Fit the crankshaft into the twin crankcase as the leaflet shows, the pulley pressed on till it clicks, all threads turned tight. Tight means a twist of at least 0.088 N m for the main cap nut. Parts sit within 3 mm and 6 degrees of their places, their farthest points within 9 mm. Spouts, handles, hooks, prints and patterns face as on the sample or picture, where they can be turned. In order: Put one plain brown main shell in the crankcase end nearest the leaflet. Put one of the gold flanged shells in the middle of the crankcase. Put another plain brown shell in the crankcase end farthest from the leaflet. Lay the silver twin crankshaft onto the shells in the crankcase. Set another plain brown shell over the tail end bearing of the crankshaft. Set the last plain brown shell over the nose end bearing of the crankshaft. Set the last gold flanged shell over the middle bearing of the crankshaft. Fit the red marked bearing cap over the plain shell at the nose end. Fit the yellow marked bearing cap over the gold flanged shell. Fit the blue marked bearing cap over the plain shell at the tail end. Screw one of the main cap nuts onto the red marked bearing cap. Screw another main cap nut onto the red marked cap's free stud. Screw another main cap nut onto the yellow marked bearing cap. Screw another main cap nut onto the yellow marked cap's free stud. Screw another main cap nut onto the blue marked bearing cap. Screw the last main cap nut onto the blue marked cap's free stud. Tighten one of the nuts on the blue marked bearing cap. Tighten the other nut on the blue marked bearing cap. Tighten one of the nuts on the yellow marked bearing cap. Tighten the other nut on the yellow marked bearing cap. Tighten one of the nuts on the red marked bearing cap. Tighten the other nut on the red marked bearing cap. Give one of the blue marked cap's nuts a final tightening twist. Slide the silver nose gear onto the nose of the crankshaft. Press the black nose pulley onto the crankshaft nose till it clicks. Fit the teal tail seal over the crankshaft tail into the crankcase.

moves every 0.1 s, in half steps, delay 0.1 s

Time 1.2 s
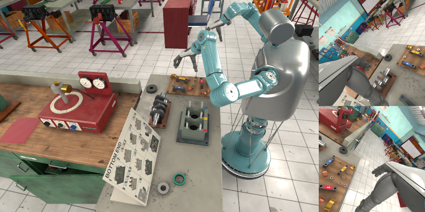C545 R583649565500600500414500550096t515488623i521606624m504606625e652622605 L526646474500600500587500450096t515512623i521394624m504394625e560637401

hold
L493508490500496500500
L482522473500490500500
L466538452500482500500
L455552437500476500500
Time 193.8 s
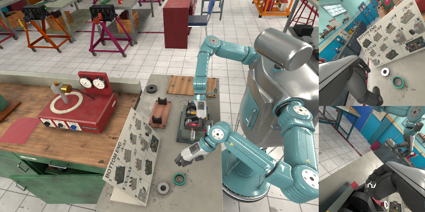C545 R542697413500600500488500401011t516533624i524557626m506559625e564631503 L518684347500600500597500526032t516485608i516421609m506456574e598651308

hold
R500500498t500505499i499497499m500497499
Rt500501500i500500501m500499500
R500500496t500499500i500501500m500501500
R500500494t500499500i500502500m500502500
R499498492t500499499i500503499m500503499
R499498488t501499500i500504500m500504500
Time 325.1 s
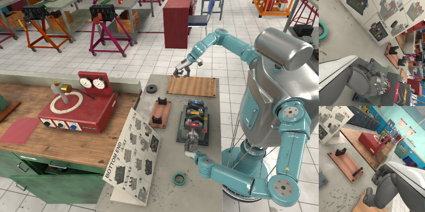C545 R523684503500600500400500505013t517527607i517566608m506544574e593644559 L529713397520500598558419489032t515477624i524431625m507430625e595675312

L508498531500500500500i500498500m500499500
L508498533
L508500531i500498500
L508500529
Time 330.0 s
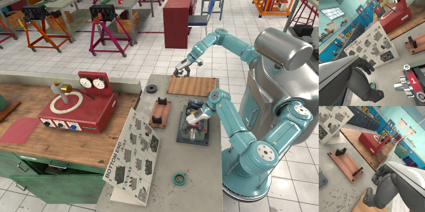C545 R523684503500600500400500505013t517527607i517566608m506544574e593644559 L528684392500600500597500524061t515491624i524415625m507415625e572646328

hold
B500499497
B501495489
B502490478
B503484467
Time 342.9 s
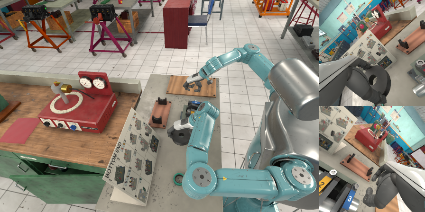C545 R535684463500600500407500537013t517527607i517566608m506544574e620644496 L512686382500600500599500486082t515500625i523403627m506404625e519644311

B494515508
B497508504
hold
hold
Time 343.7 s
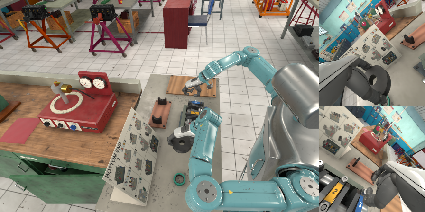C545 R533684455500600500406500535013t517527607i517566608m506544574e617644487 L512686374500600500599500488082t515500625i523403627m506404625e521644300

L506504504518492497500
L510508503529484492500
L512510505541478487500
L515506507551474482500
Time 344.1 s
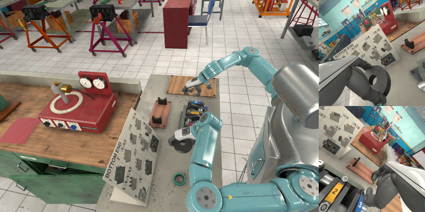C545 R533684455500600500406500535013t517527607i517566608m506544574e617644487 L514687375504599516600497496082t515500625i523403627m506404625e520647297

L517502509557472478500t500468498
L517498509558472474500e510544447
L519498509558474470500e514542447
L519496511558476468500e518546449
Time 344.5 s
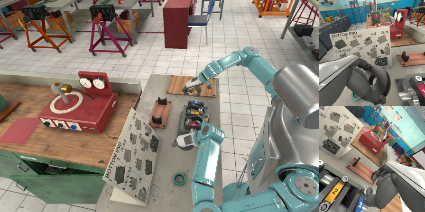C545 R533684455500600500406500535013t517527607i517566608m506544574e617644487 L518687379512582556597478511082t514500625i523403627m506404625e522657286

L519498513558478466500e522552450
L519504513555480462500e526554450
L519510513555484460500e531558452
L519522515555488460500t503468499m501520499e537562453
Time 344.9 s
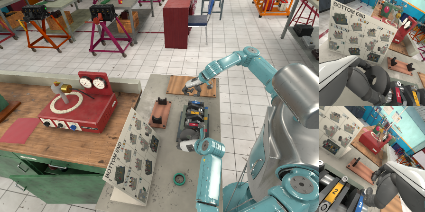C545 R533684455500600500406500535013t517527607i517566608m506544574e617644487 L522687383518548586585448511082t513500625i523402627m506404626e526668276

L519538515555490458500
L517566515547494462500e554586466
L513592513536498471500e565602481
L511594511521498484500t504469498e560590494
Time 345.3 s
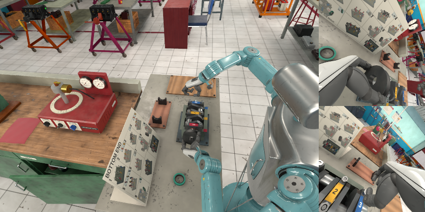C545 R533684455500600500406500535013t517527607i517566608m506544574e617644487 L526696386521508597567426492082t513500625i523402627m507404626e536683267

L507578512510498493500e540562505
L505554516
L505536520
L505518514
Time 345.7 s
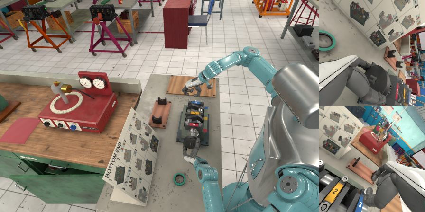C545 R533684455500600500406500535013t517527607i517566608m506544574e617644487 L527711389520500598563423487082t515500625i523402627m507404626e545698268

hold
hold
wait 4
L500496502
hold
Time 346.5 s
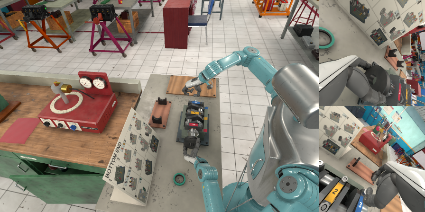C545 R533684455500600500406500535013t517527607i517566608m506544574e617644487 L527713391520500598563423487082t515499624i523402627m507404626e545700270

L500498502t504469499i499512502m499521498
hold
hold
L500498506
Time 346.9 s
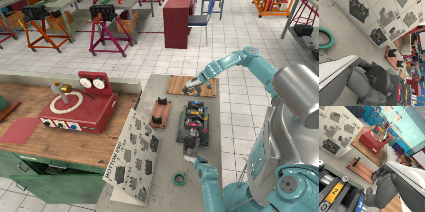C545 R533684455500600500406500535013t517527607i517566608m506544574e617644487 L527713391520500598563423487082t516500625i523402627m506404626e545700270

L501498512
L503498514
L503498512
L503498510t501469498e507514512
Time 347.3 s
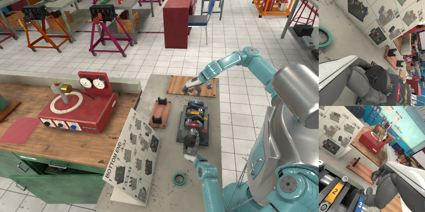C545 R533684455500600500406500535013t517527607i517566608m506544574e617644487 L528713393520500598563423487082t517500625i522402627m506404626e545701272

L501498508e509516511
L500498506e507510508
L500498506e500504504
Le500502502
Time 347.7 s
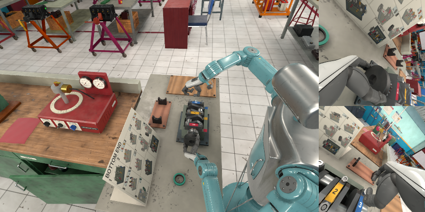C545 R533684455500600500406500535013t517527607i517566608m506544574e617644487 L528712395520500598563423487082t516499625i522402627m506404626e546703274

Lt500469498
hold
hold
L503498510
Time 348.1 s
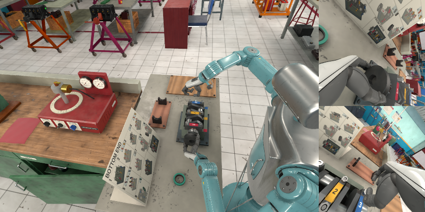C545 R533684455500600500406500535013t517527607i517566608m506544574e617644487 L528712395520500598563423487082t515499625i522402627m506404626e546704275

L506498522
L506498528
L506498528
L506500522
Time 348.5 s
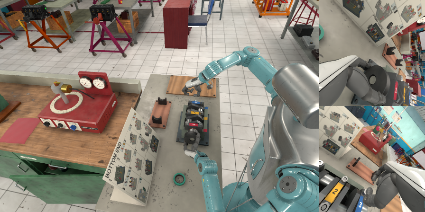C545 R533684455500600500406500535013t517527607i517566608m506544574e617644487 L529712399520500598563423487082t514499625i522402627m506404626e546705278

L505500518
L505498518
L506498524502502500500
L508498529
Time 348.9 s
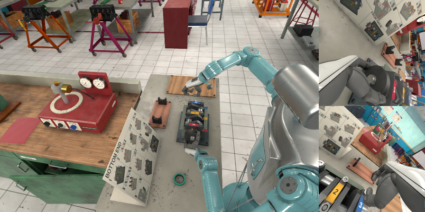C545 R533684455500600500406500535013t517527607i517566608m506544574e617644487 L529712401520500598563423487082t514500624i522403627m506404626e546707282

L510498531t503466499m500517499
L508498531
hold
hold
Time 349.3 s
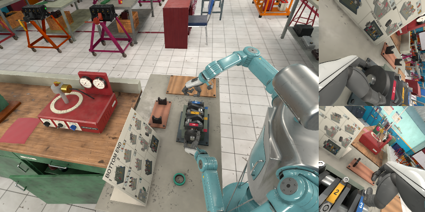C545 R533684454500600500406500535013t517527607i517566608m506544574e617644487 L529712402520500598563423487082t514501624i522403627m505405625e546708283

L510498525
hold
hold
L507498514
L504498502
